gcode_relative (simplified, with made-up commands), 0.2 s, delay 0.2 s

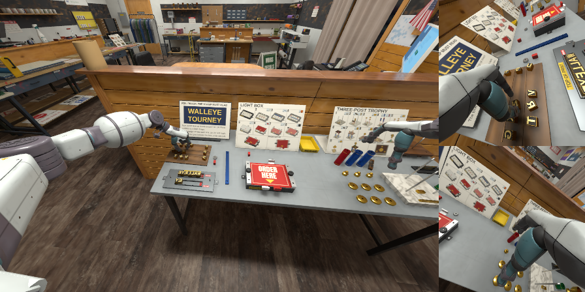R 619 -559 291, 0 0 -100, 100 0 0, 119, tips 21 -14 152, 30 130 154, 6 130 155. L 783 324 57, -1 0 -100, -47 88 0, 15, tips 22 -34 153, 23 -83 154, 9 -54 93. Base. Head 7 42. Camera 134 10 688, 74 9 -67, 12 -99 0

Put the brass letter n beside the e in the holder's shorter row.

T2 G91 G1 X0.2 Y0.0 Z-2.9 A0.0 B0.0 C0.0 S14.1
